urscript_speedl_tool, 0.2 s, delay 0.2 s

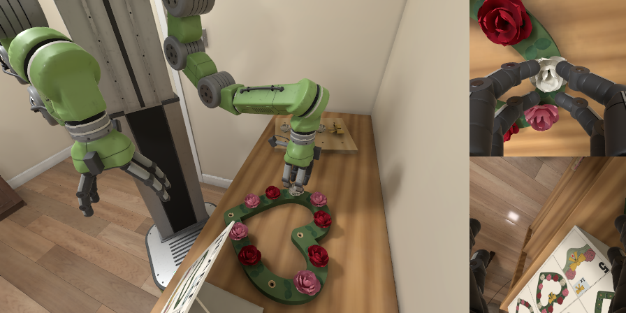R -243 304 307, 0 100 0, 98 0 18, 126, tips 18 -74 147, 18 74 147, -18 74 147, -18 -74 147. L 145 445 464, 0 100 0, 55 0 83, 14, tips 18 15 146, 18 -15 146, -18 -16 146, -18 16 146. Base. Camera 512, -5 58 81, 100 8 0

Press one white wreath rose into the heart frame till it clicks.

speedl(in_tool([0.003, -0.004, -0.002, 0.00, 0.00, 0.00]), a=5) # right
rq_move(0) # right
set_thumb([0.000, 0.000, 0.000]) # right
set_index([0.000, 0.000, 0.000]) # right
set_middle([0.000, 0.000, 0.000]) # right
set_ring([0.000, 0.000, 0.000]) # right
speedl(in_tool([0.004, -0.001, 0.040, 0.00, 0.00, 0.00]), a=5) # left
rq_move(255) # left
set_thumb([0.000, 0.000, 0.000]) # left
set_index([0.000, 0.000, 0.000]) # left
set_middle([0.000, 0.000, 0.000]) # left
set_ring([0.000, 0.000, 0.000]) # left
set_base([0.000, 0.000, 0.00])
